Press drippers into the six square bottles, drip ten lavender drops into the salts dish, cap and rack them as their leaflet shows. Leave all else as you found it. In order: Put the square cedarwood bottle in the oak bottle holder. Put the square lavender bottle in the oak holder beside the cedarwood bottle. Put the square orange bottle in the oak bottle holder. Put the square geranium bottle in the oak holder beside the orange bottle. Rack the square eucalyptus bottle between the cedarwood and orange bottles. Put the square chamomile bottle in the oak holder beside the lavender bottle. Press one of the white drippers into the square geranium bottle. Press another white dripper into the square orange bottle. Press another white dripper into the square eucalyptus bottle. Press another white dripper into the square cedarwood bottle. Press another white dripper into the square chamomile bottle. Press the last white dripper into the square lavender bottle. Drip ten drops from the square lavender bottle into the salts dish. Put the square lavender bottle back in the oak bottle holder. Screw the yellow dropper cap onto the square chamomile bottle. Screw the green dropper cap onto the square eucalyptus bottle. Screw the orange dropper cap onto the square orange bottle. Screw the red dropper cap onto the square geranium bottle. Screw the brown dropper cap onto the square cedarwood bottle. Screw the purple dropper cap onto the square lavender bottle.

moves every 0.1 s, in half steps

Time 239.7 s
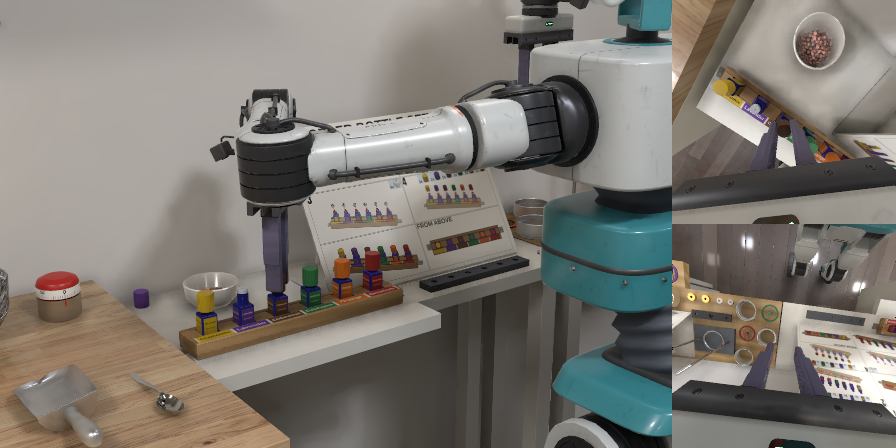C517 R592577675500600500416500446038e665528670 L477625582500600500531501595023e483560507

L499502499500608500500
L500500500500608500500
L500500500500592500500
L500500500500550500500
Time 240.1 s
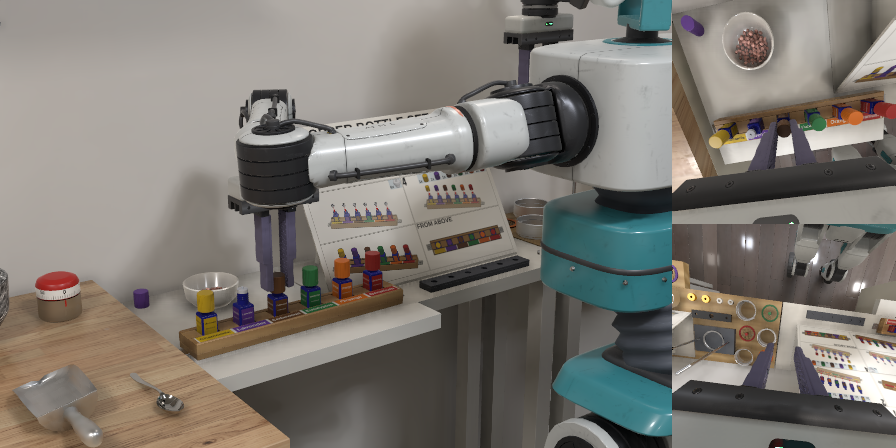C517 R592577675500600500416500446038e665528670 L477625582500600500585500552023e483560507

hold
hold
L500500500500500500510
L500500500500500500508
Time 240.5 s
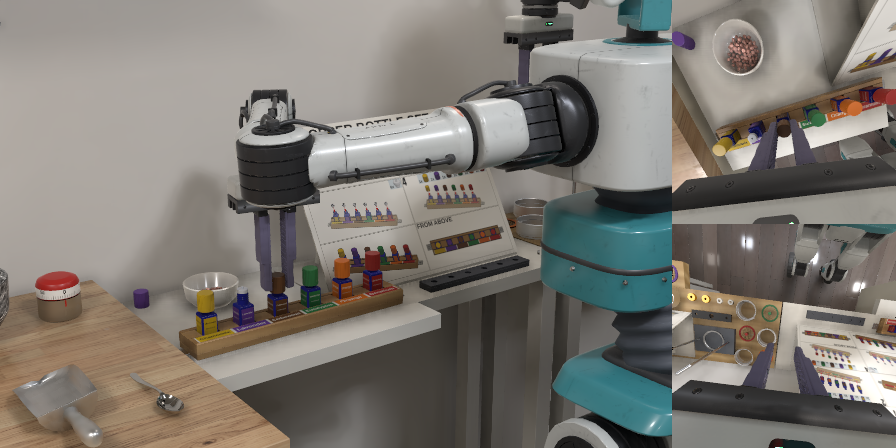C517 R592576675500600500416500446038e665528670 L477625582500600500591500541023e483560507

hold
hold
L500500500500496500500
L500500500500464500500
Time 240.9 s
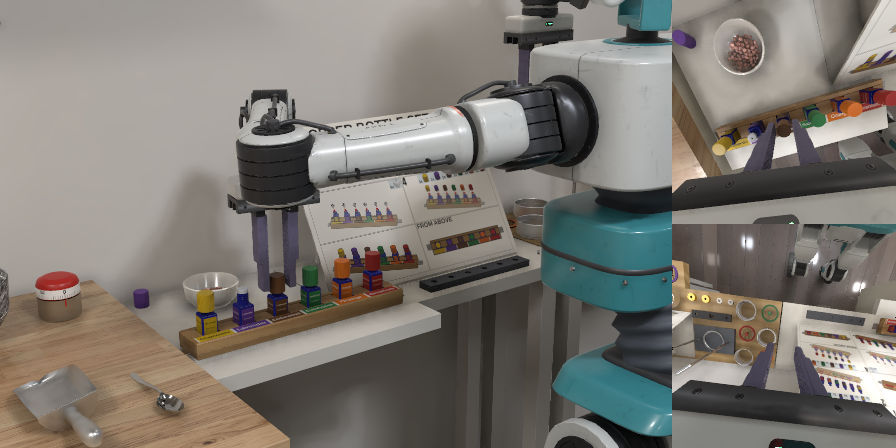C517 R592576675500600500416500446038e665528670 L477625582500600500591500542031e483560507

L500500500501424501500
L500500500501404501500
L500500500500400500500
L500500500500398500500
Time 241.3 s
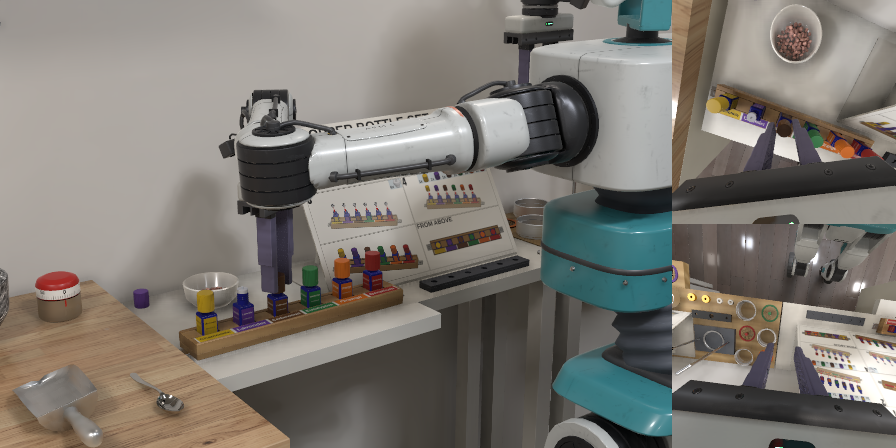C517 R592576675500600500416500446038e665528670 L476625582500600500537500593031e483560507

L500500500500398500500
L500500500500398500500e499494499
L500500500500398500500
L500500500500398500500
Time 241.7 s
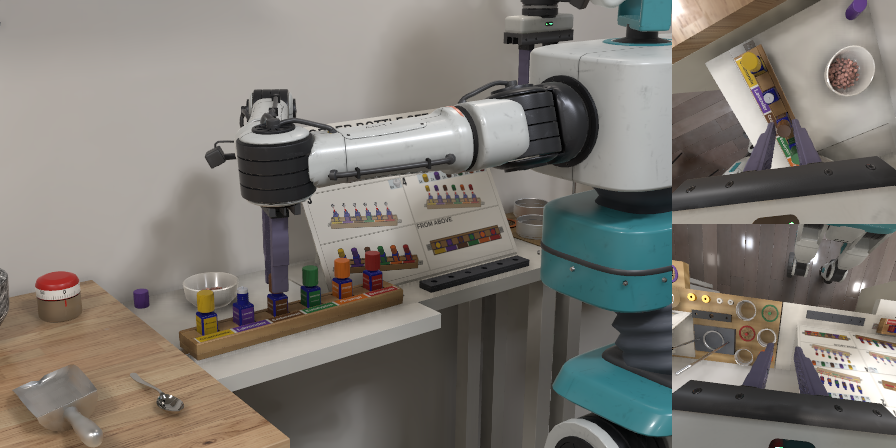C517 R592577675500600500416500446038e665528670 L476625582500600500461500592031e483560507

L500502500501398499500
L499500501500398500500
L500500500500398500500
L500500500500398500500
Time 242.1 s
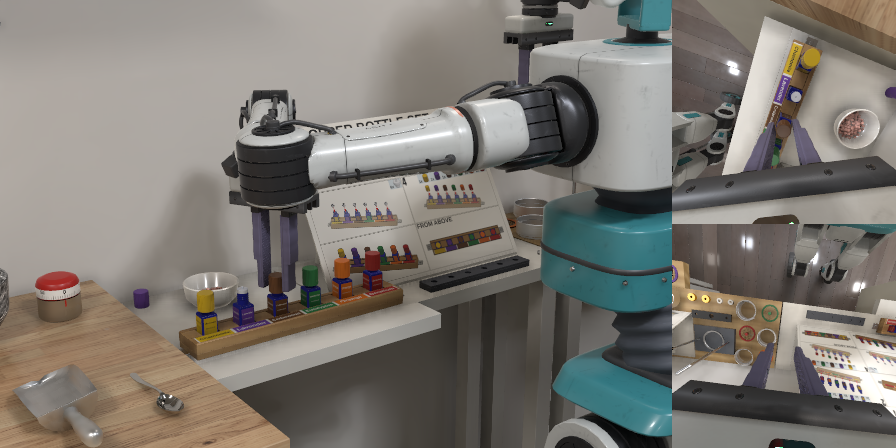C517 R592576675500600500416500446038e665528670 L476625582500600500412500547031e483560507

L500500500500398500500
L500500500500398500500
L500500500500398500500
L500500500500398500500e499492499
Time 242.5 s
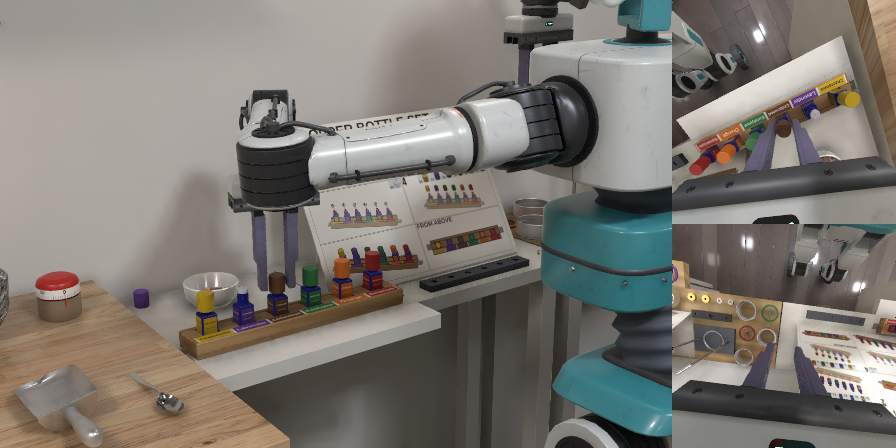C517 R592576675500600500416500446038e665528670 L476625582500600500407500462031e483561507

L500500500500398500500
L500498500501398499500
L501500499501400499500
L500500500500432500500
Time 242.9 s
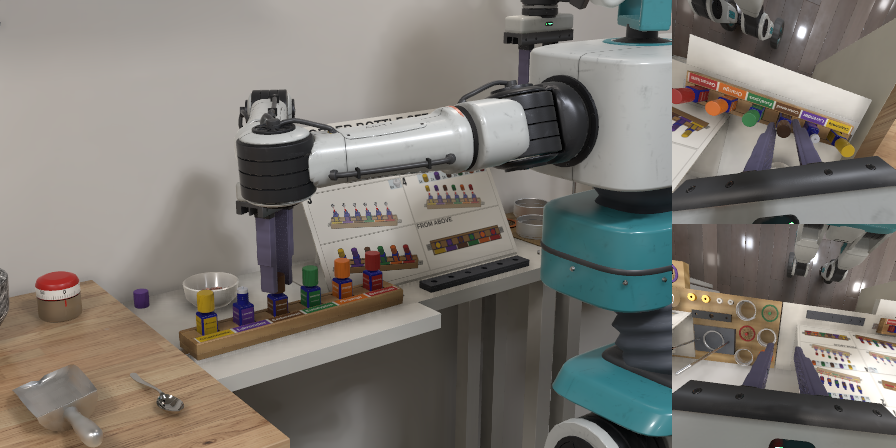C517 R592576675500600500416500446038e665528670 L476625581500600500451500413031e483560507

hold
L500500500500496500500
L500500500
L500500500500500500469
hold
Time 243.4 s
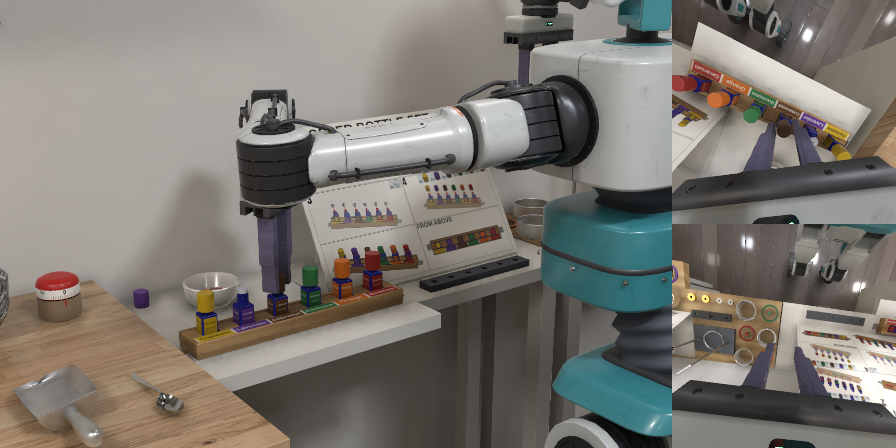C517 R592576675500600500416500446038e665528670 L476625581500600500462500408031e483560507

hold
hold
hold
hold
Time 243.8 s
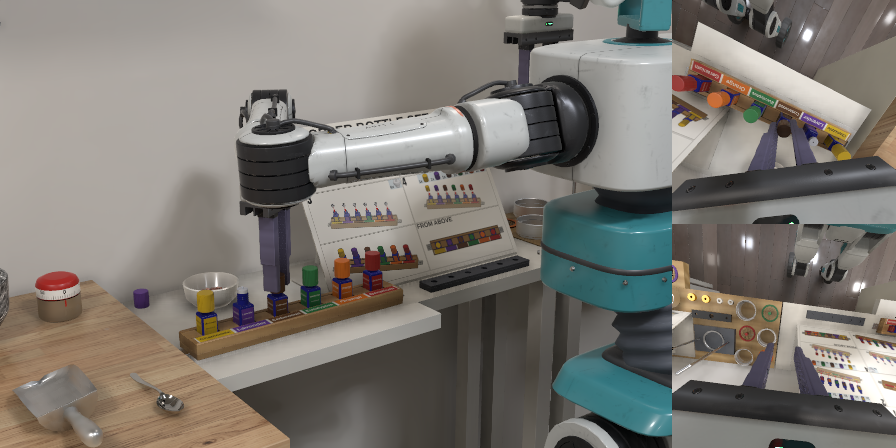C517 R592576675500600500416500446038e665528670 L476625582500600500462500408023e483560507

L500500500500504500500
L500500500500534500500
L500500500500572500500
L500500500500592500500
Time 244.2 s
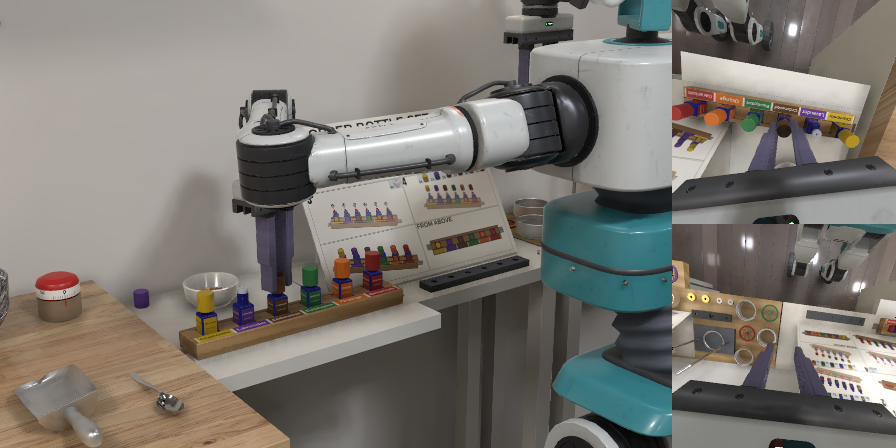C517 R592576675500600500416500446038e665528670 L476625582500600500431500427023e483560507

L500500500500598500500
L500500500500598500500
L500502500500598500500
L500502500500598500500
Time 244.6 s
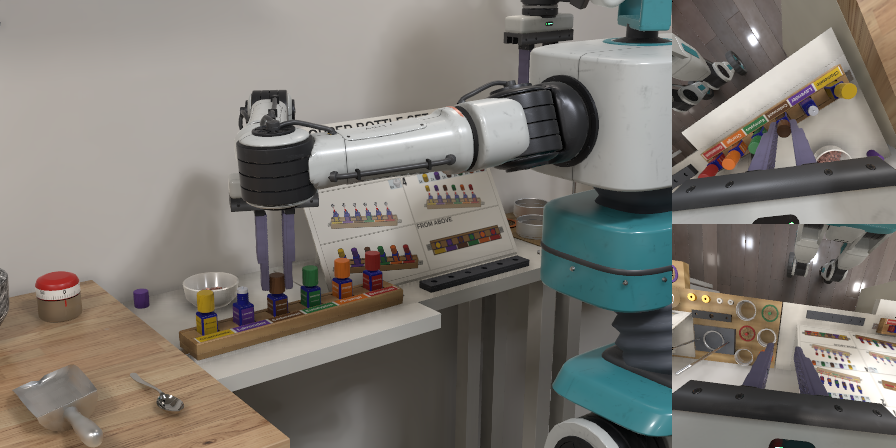C517 R592576675500600500416500446038e665528670 L476625582500600500401500484023e483560507

L500500500500596500500
L500500500500596500500
L500502500500598500500
L500502500499598501500e499494499
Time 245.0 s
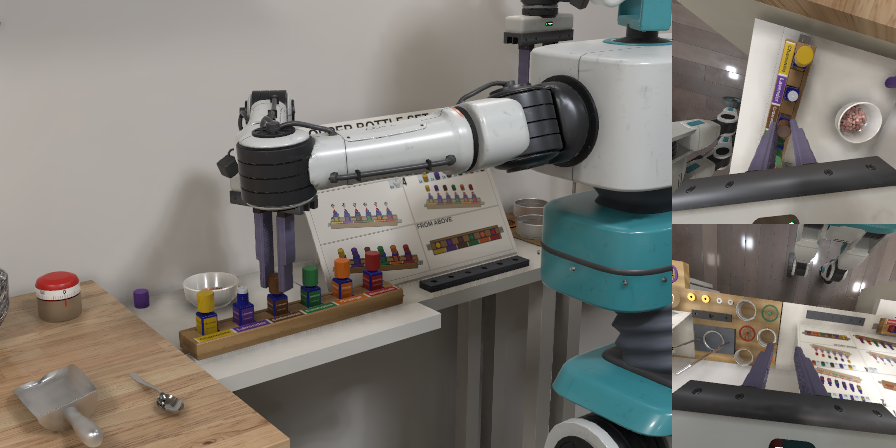C517 R592576675500600500416500446038e665528670 L476625582500600500422500563023e483561507

L500502500499598501500
L500502500500598500500
L500502500500598500500
L500502500500598500500
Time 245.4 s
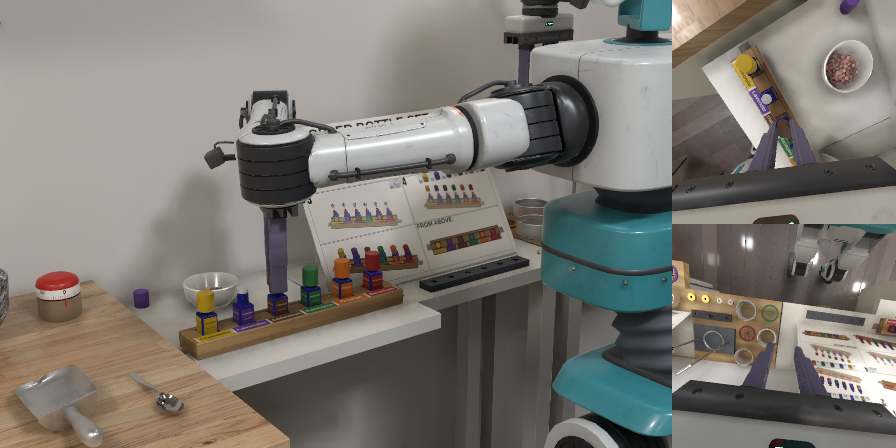C517 R592576675500600500416500446038e665528670 L476625582500600500476500597023e483560507

L500502500500598500500
L500502500500598500500
L500502500500596500500
L500502500500584500500
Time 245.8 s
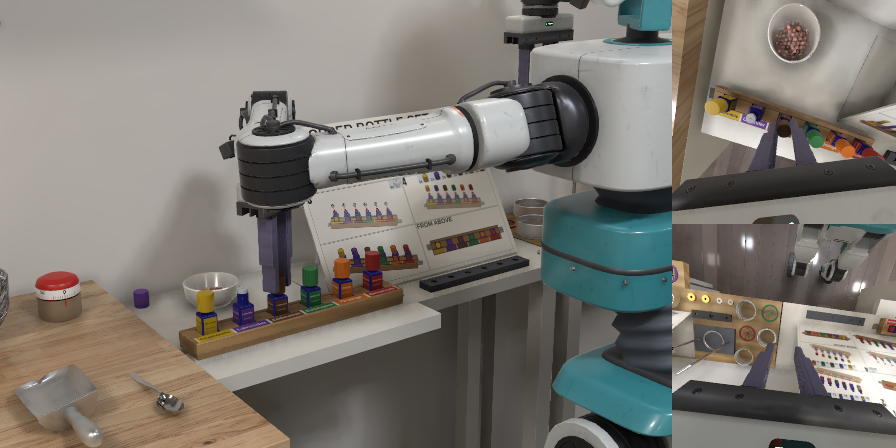C517 R592576675500600500416500446038e665528670 L476625582500600500555500584023e483560507

L500502500500568500500
L500500500500552500500
L500500500500542500500
L500500500500526500500
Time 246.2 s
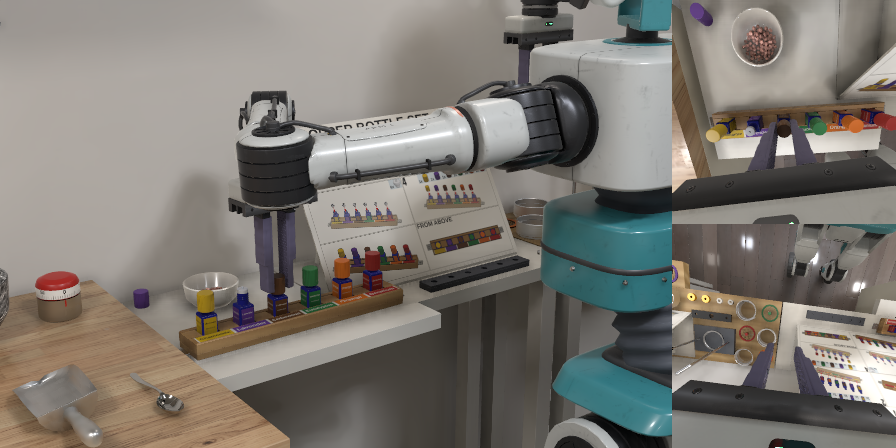C517 R592577675500600500416500446038e665528670 L476625582500600500579500562024e483560507

hold
hold
L500500500500504500515
hold
hold
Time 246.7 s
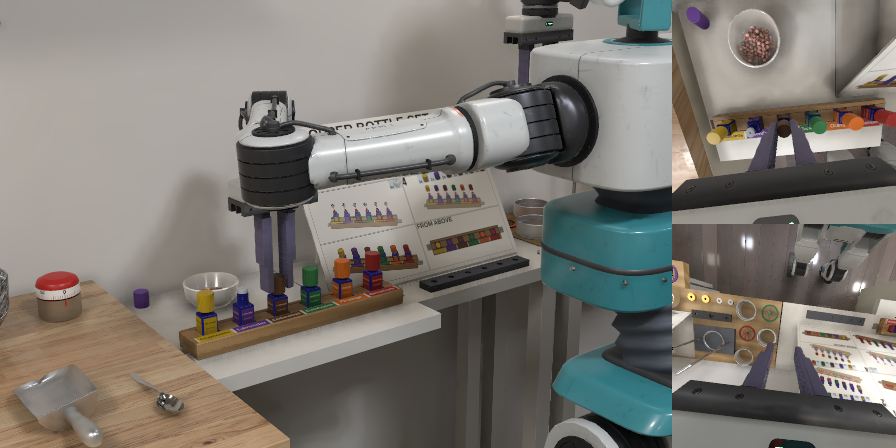C517 R592576675500600500416500446038e665528670 L476625582500600500581500559025e483560507

hold
hold
hold
L500500500500498500500
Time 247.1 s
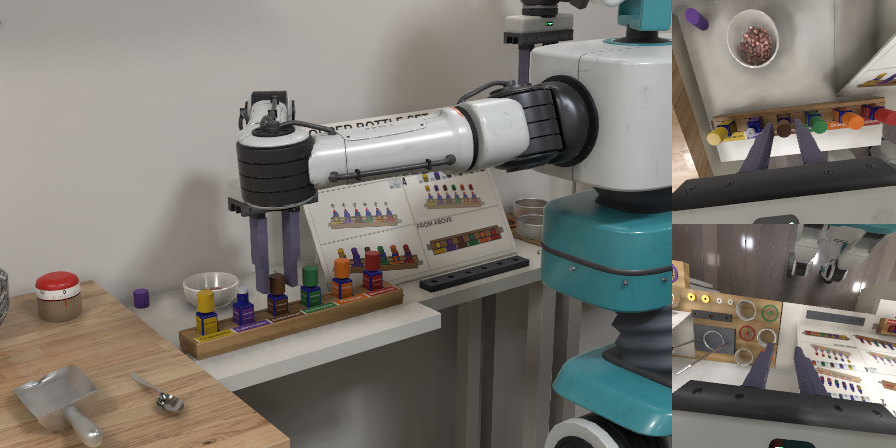C517 R592576675500600500416500446038e665528670 L476625582500600500582500558038e483560507

L500484500499482499500
L499466499497460497500
L484458504496436496500e493492518
L469460512494418492500e490494530
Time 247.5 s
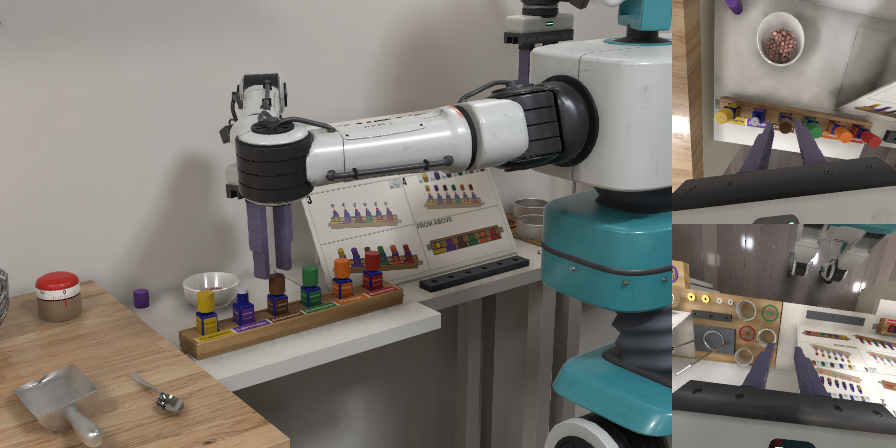C517 R592576675500600500416500446038e665528670 L474618582503600498555500584038e482560509

L448474522494408489500e489498537
L432490529496406490500
L425500533498406490500
L423502536501406490500
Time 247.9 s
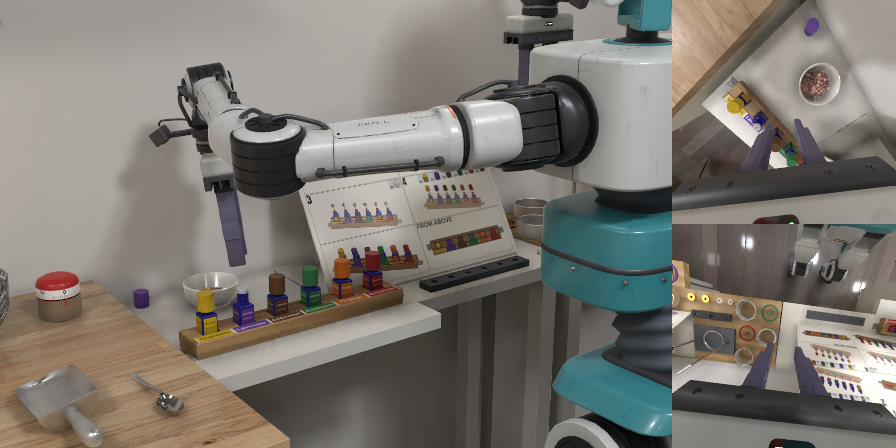C517 R592576675500600500416500446038e665528670 L459616589513599502486500599038e480560518

L420502536503406491500
L418502538504406493500
L418502538507406493500
L416500538508406494500
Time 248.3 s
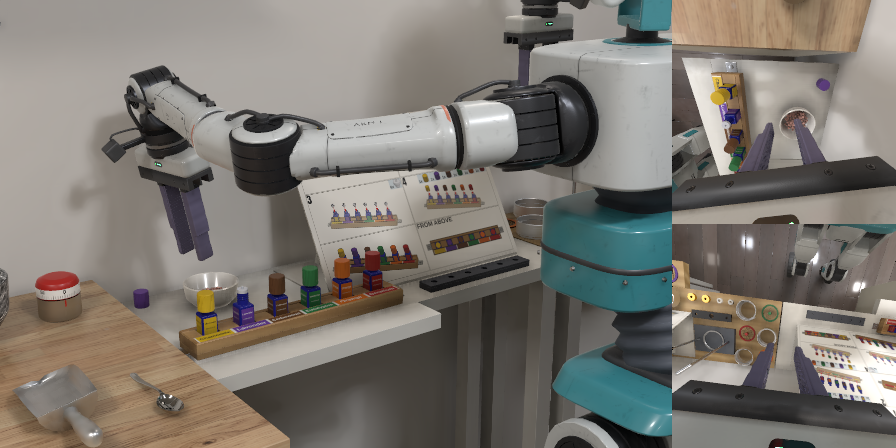C517 R592576675500600500416500446038e665528670 L442616597515598516424501565038e479561527

L417504536508406497500e499496527
L421510535510406498500e499498518
L428518531511404500500e500506503
L434528525511404503500
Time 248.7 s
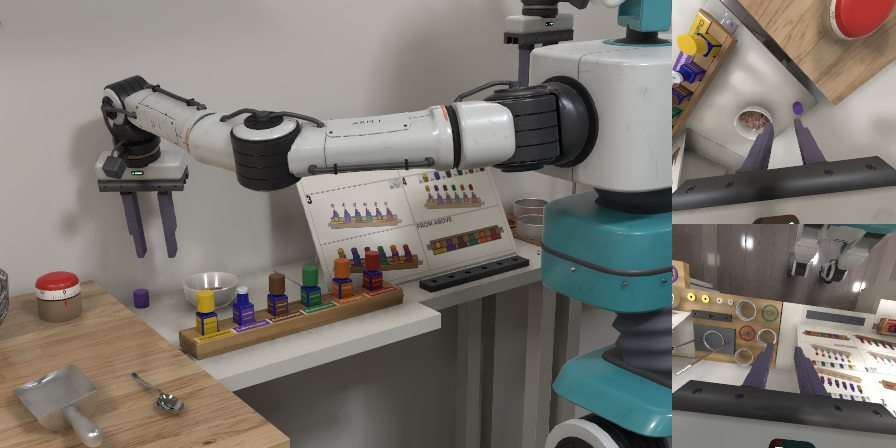C517 R592577675500600500416500446038e665528670 L426619604500596529400501498038e479561532

L446540518510408504500
L461548512511414506500
L475544506509432506500
L487532502506456503500
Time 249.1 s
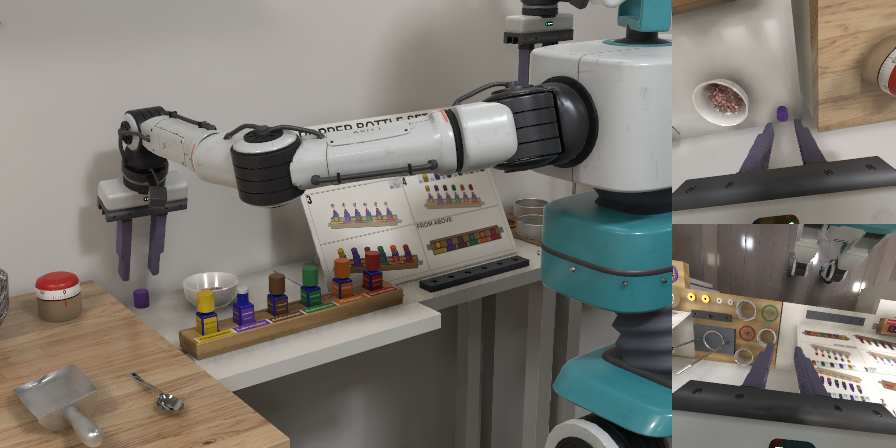C517 R592576675500600500416500446038e665528670 L418627606482594529415500448038e479566529

L497518500503478503500
L500508500501492501500
hold
L500500500
hold
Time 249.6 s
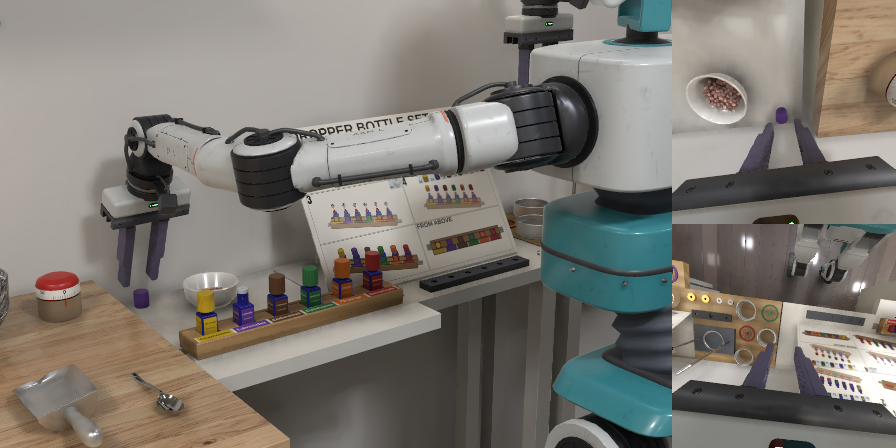C517 R592576675500600500416500446038e665528670 L418630606478593529421500439038e479566528

hold
hold
L503520500
L506542503
L506546503
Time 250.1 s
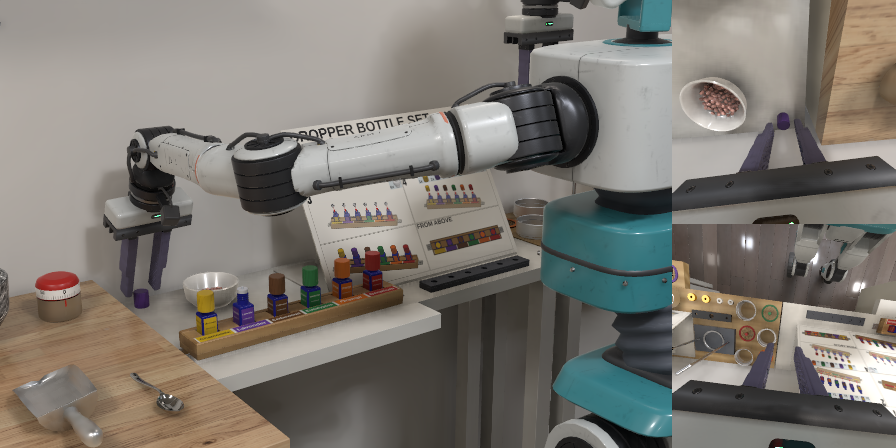C517 R592576675500600500416500446038e665528670 L419636606478593529420500439038e480568528

L501538501
L499522499
hold
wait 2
L500500500500500500462
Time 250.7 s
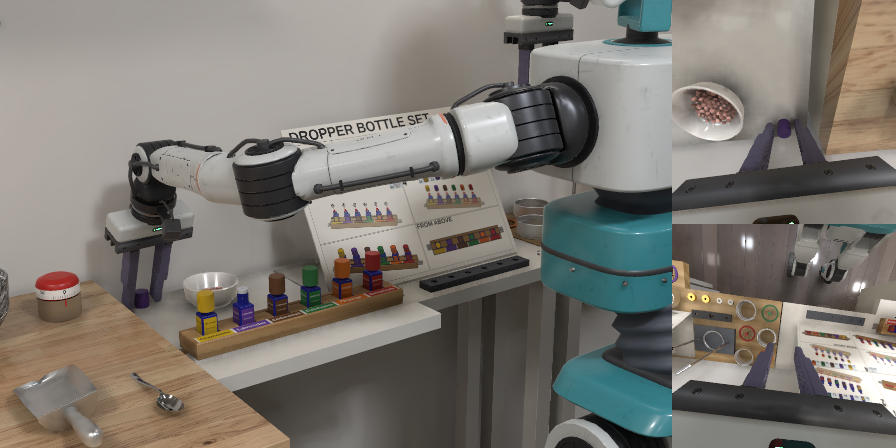C517 R592576675500600500416500446038e665528670 L419639606478593529420500439038e480570528

hold
hold
hold
hold
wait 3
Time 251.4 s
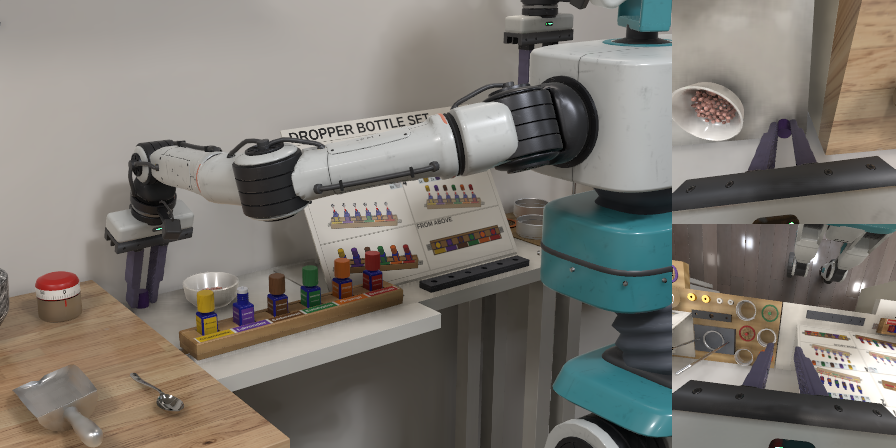C517 R592576675500600500416500446038e665528670 L419639606478593529420500439023e480570528

L500478500
L501454499e496478496
L504430496497496500500
L511418494499490499500
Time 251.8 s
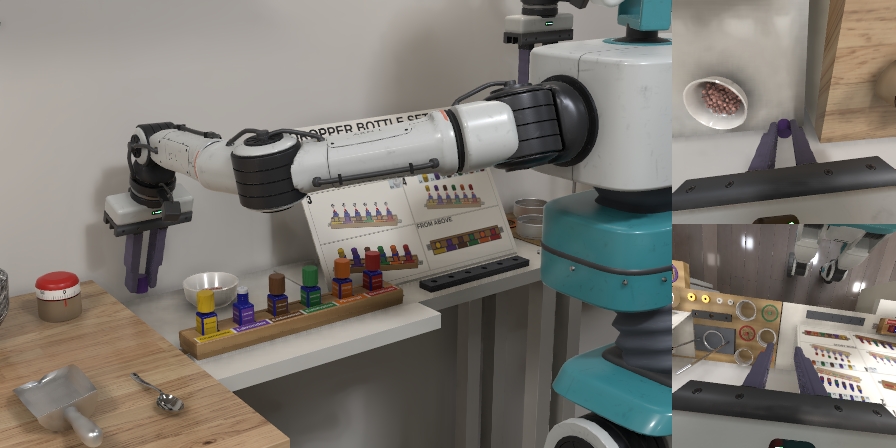C517 R592576675500600500416500446038e665528670 L419630606478593528421500438023e479566527

L527420481500476500500
L545430466500460500500
L562454454500446500500
L571476447499436499500
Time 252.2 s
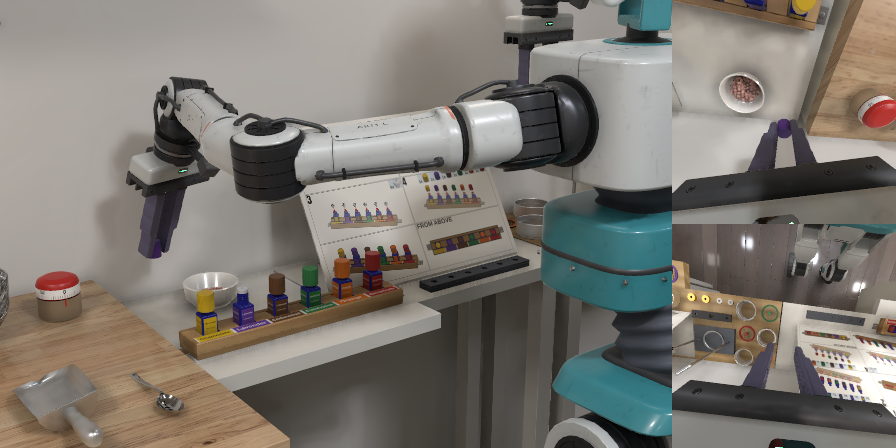C517 R592576675500600500416500446038e665528670 L428615599470593521442499419023e480561518

L576492443500432497500
L580500441500432497500
L581504440500432497500
L581504440499430499500
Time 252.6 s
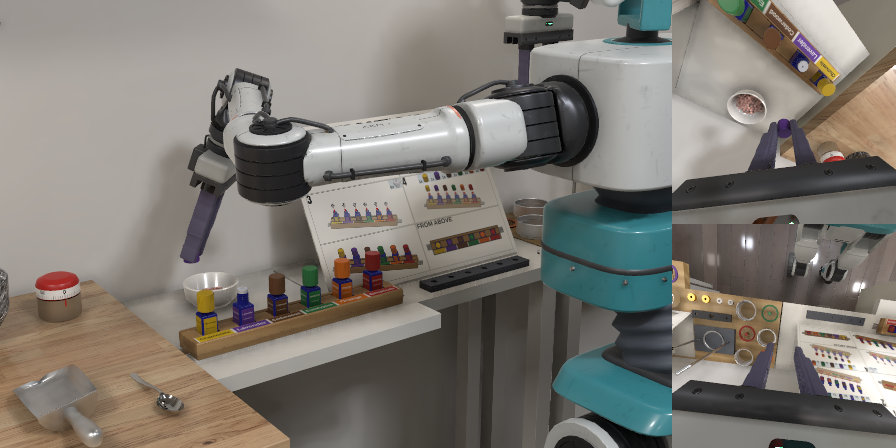C517 R592576675500600500416500446038e665528670 L443614588464593507483500401023e482560510

L583506441499430499500
L579508445500436497500
L562514457499450496500
L541518470497466497500e499498501
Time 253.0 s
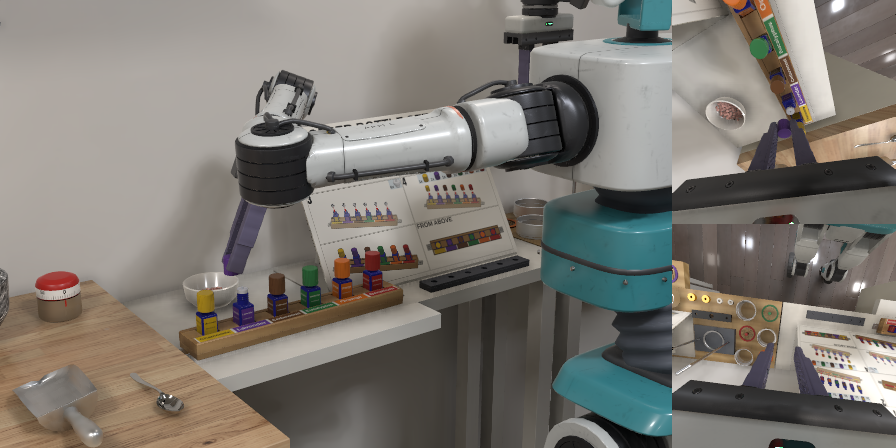C517 R592576675500600500416500446038e665528670 L461615575465593488535501406023e482560509

L521516487499484499500
hold
L501502499
hold
hold
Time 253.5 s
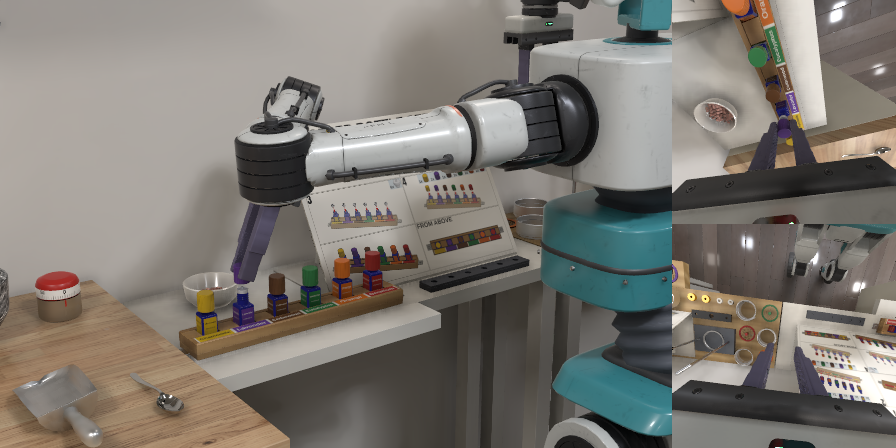C517 R592576675500600500416500446038e665528670 L464617573467593485541500409023e482560509

hold
hold
L500514500
L500526500501498499500
L500530500
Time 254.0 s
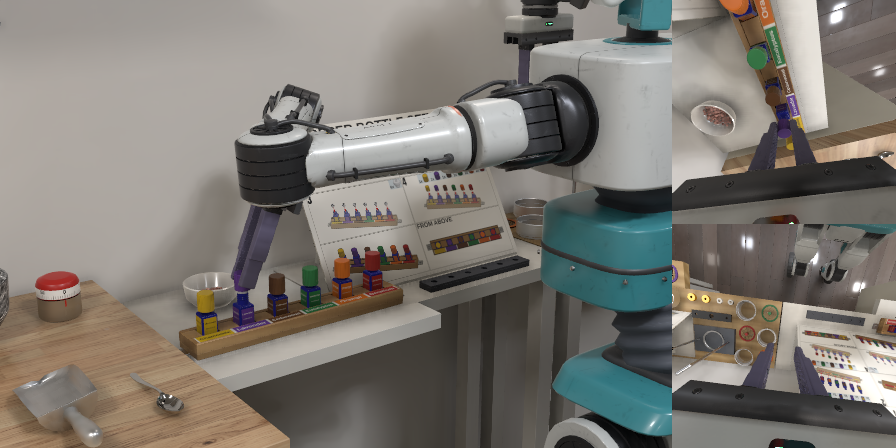C517 R592576675500600500416500446038e665528670 L464621573468593485542500409023e482560509

L499526499
L500516500
hold
hold
L500500500500500500500
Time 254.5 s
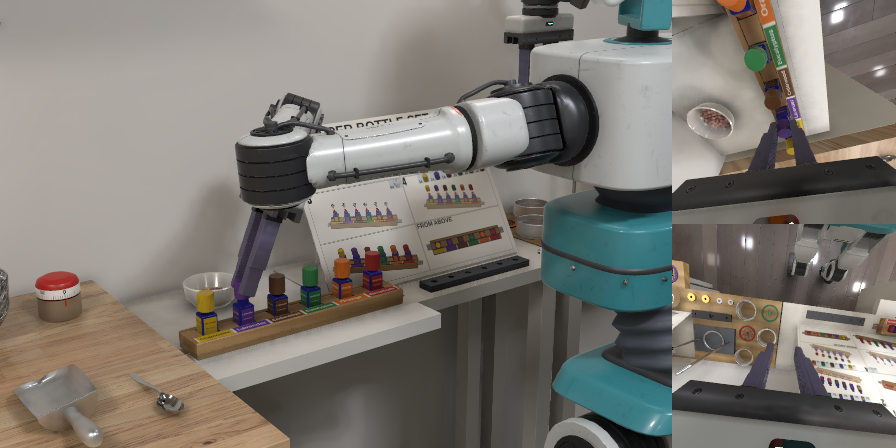C517 R592577675500600500416500446038e665528670 L464623573467593485542500409023e482561508

hold
hold
hold
L500502500500500500510
L500502500500500500508
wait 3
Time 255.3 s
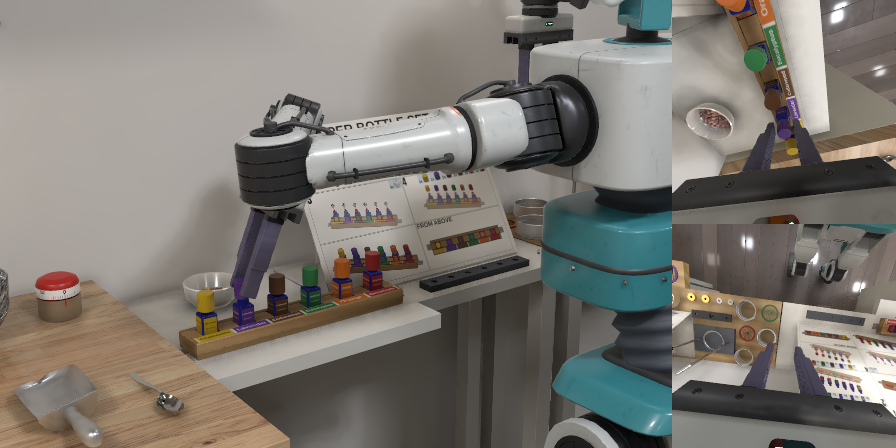C517 R592576675500600500416500446038e665528670 L464624573467593485542500409033e482561508

hold
hold
L500500500503486494500
L501502499507466487500
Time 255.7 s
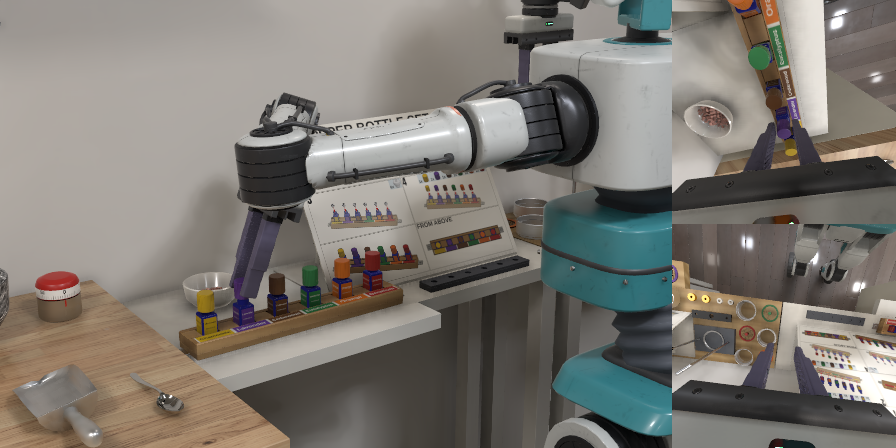C517 R592576675500600500416500446038e665528670 L464624573469594484546500411031e482561509

L503502497514446480500
L503502497520428477500
L501500499525420480500
L499498501528422483500
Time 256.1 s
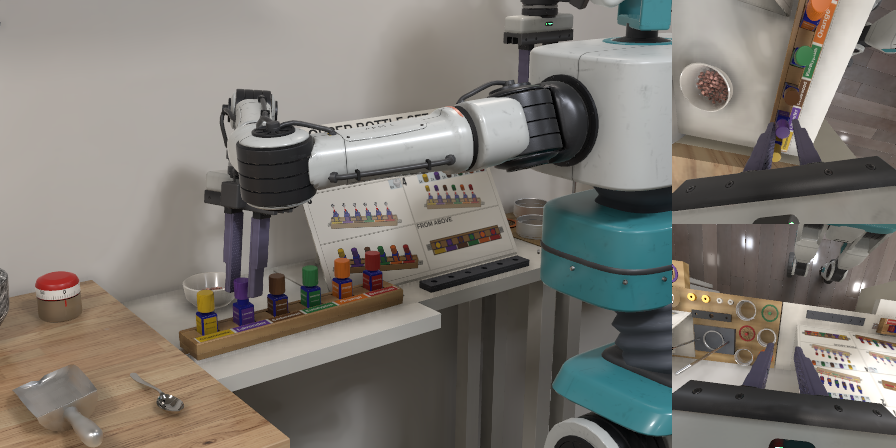C517 R592577675500600500416500446038e665528670 L464624573494599491587501451031e483560507

L497498503522438488500
L497498503515458493500
L499500501508478497500
hold
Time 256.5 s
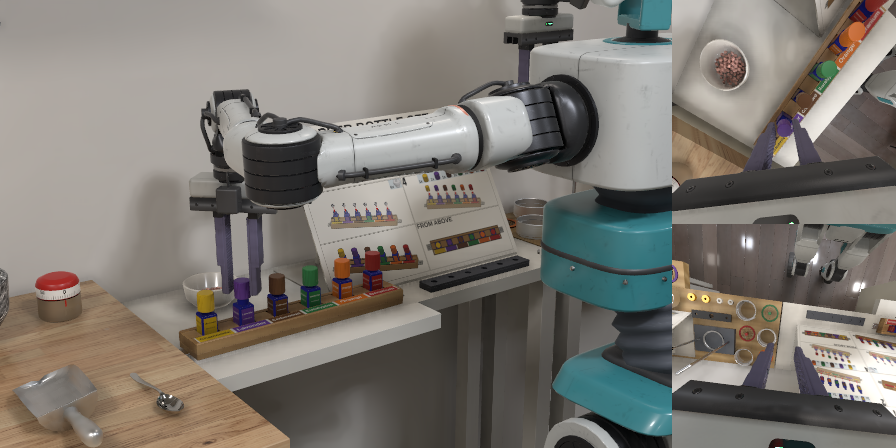C517 R592576675500600500416500446038e665528670 L464624573500600500597500477031e485559501

hold
L500500500500500500469
hold
hold
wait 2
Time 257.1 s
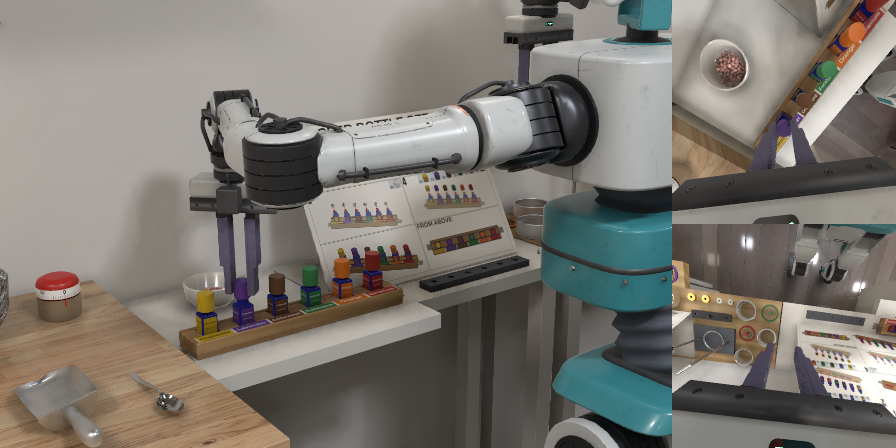C517 R592576675500600500416500446038e665528670 L464624573500600500597500477023e485558501

hold
L500500500500504500500
L500500500500536500500
L500500500500576500500
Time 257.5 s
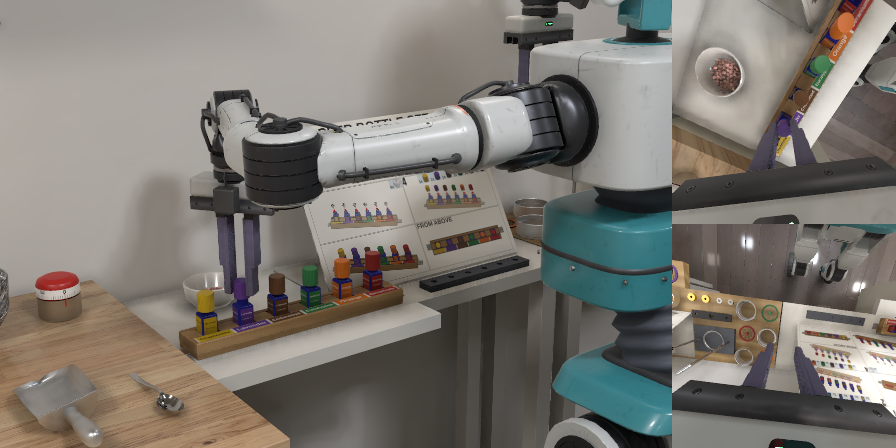C517 R592576675500600500416500446038e665528670 L464624573500600500594500466023e485558501

L501500501500596500500
L501500501500600500500
L500500500500602500500
L500500500500602500500
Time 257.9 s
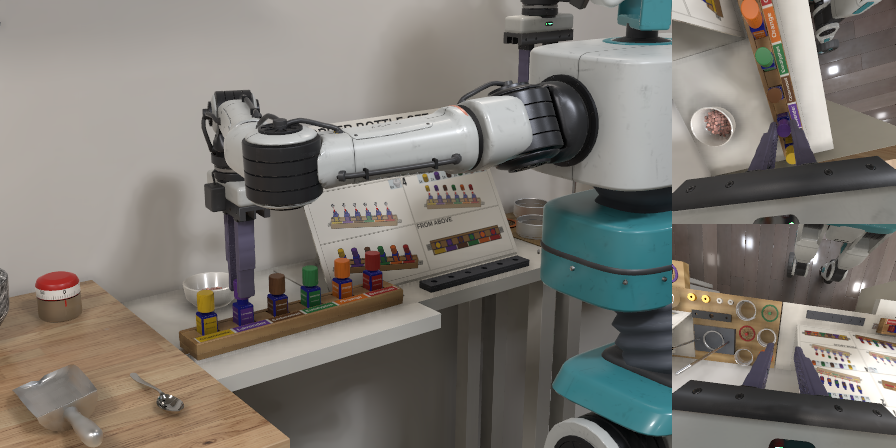C517 R592576675500600500416500446038e665528670 L464624573500600500546500411023e485559501

L500500500500602500500
L500500500500602500500
L500500500500602500500
L500500500500602500500
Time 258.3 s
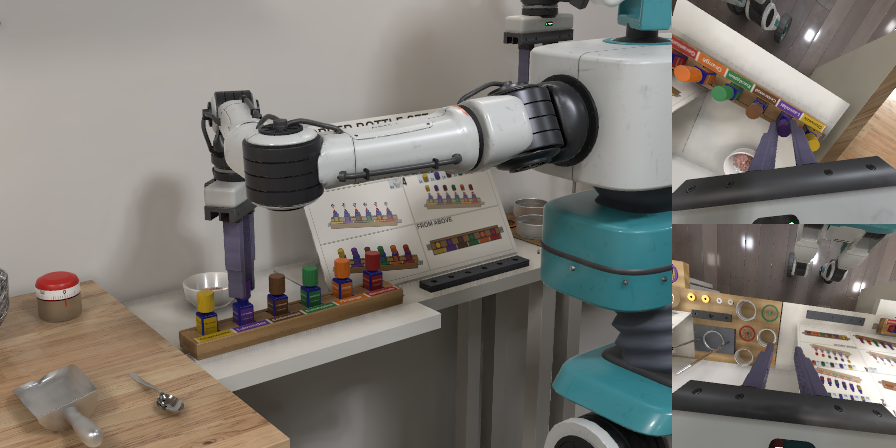C517 R592576675500600500416500446038e665528670 L464624573500600500461500408023e485559501

L500500500500602500500
L500500500500600500500
L500500500500600500500e497496500
L500500500500602500500
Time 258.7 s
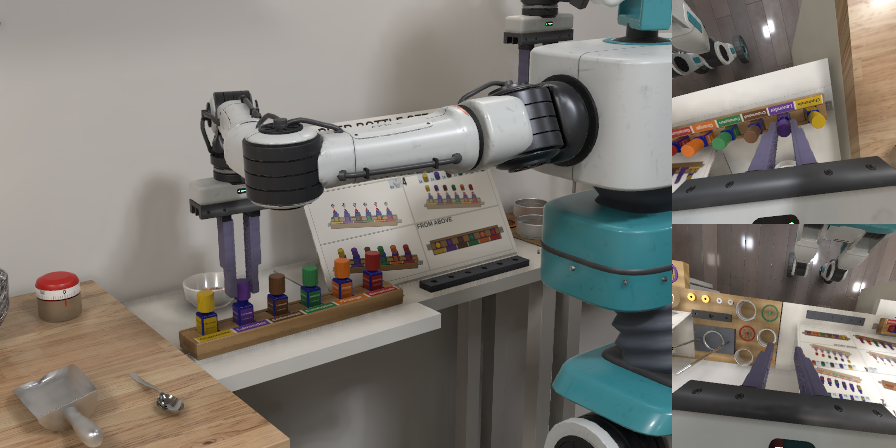C517 R592576675500600500416500446038e665528670 L464624573500600501408501461023e485559501

L500500500499602501500
L500500500499602501500
L500500500500602500500
L500500500500602500500
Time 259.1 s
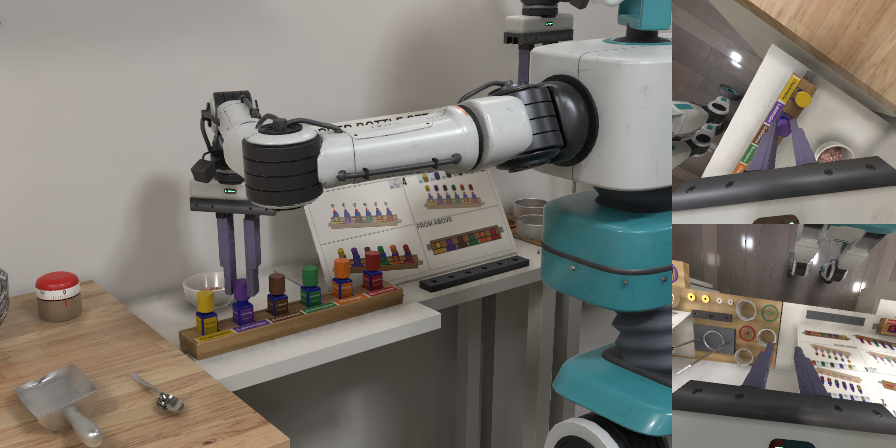C517 R592576675500600500416500446038e665528670 L464624573501600500407500537023e485559501

L500500500500602500500
L500500500500602500500
L500500500501602501500
L500500500501602501500
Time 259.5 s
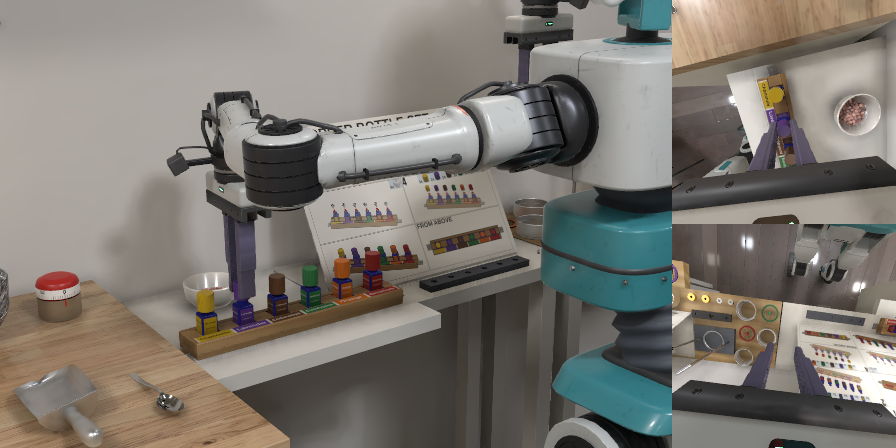C517 R592576675500600500416500446038e665528670 L464624573500600500460500592023e485559501

L500500500500602500500
L500500500500602500500
L500500500500602500500
L500500500500600500500e500494497
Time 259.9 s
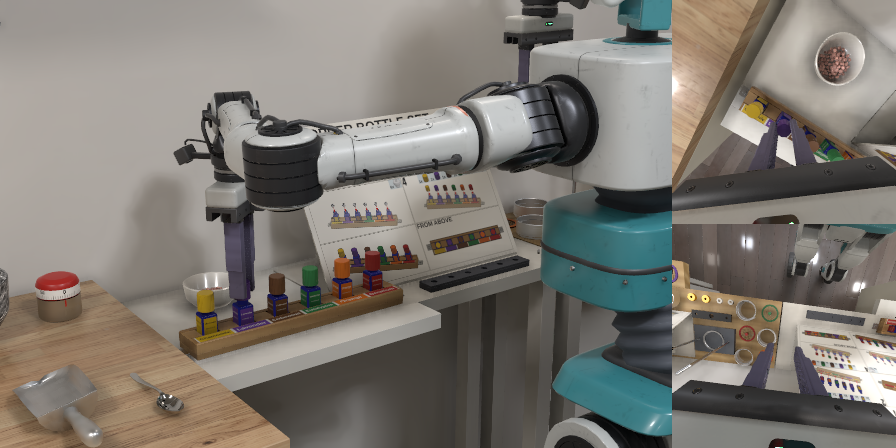C517 R592576675500600500416500446038e665528670 L464624573500600500536500593023e485559501

L500500500500600500500
L500500500500600500500
L500502500500568500500
L500502500501526499500
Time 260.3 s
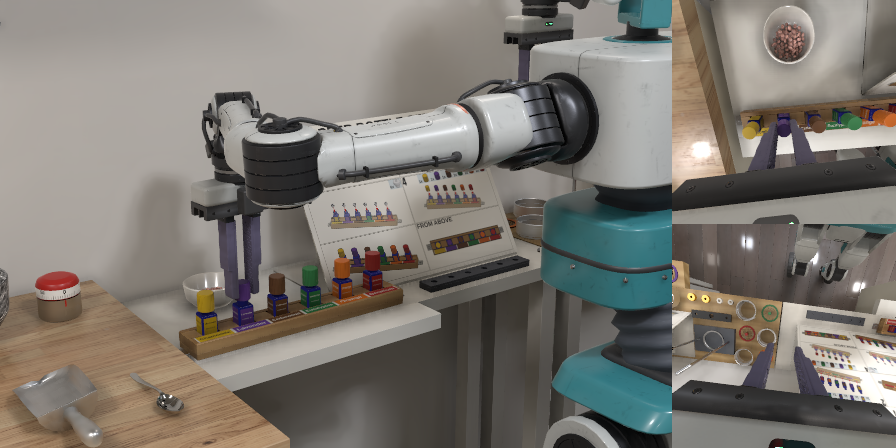C517 R592577675500600500416500446038e665527670 L464624573500600500581500558023e485558501

L500500500
L500500500500500500500
hold
L500500500500500500510
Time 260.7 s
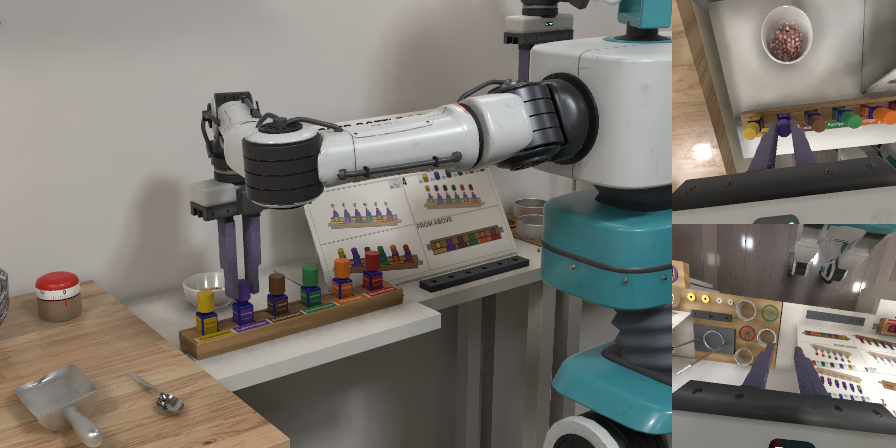C517 R592577675500600500416500446038e665527670 L464624573500600500582500558023e485558501

L500500500500500500508
hold
hold
L500500500500496500500
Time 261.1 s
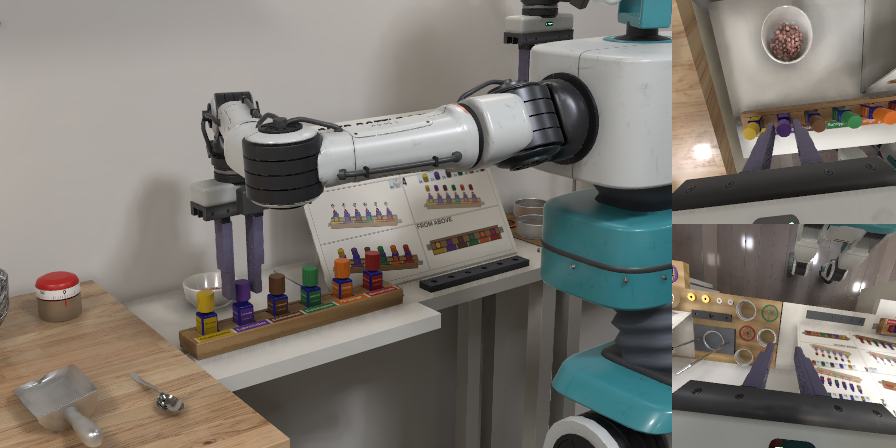C517 R592576675500600500416500446038e665527670 L464624573500600500581500558031e485558501

L500500500500462500500
L500500500500420500500
L500500500500398500500
L500500500500392500500
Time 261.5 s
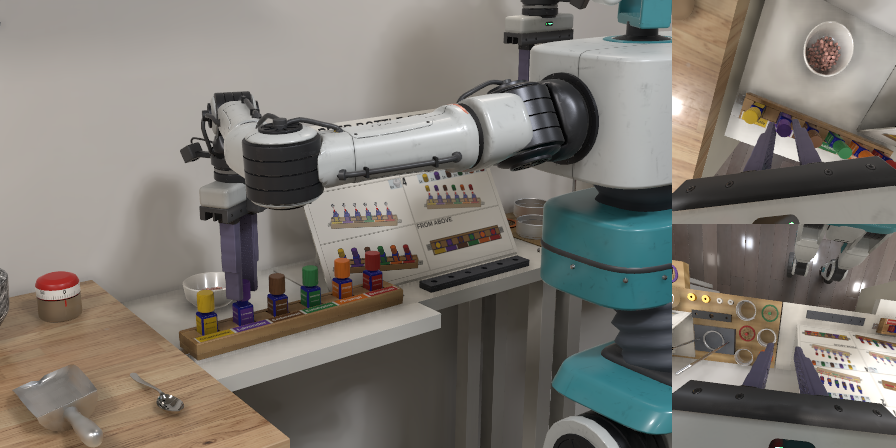C517 R592576675500600500416500446038e665527670 L464624573500600500534500594031e485559501

L500500500500390500500
L500500500500390500500
L500500500500392500500
L500500500500392500500
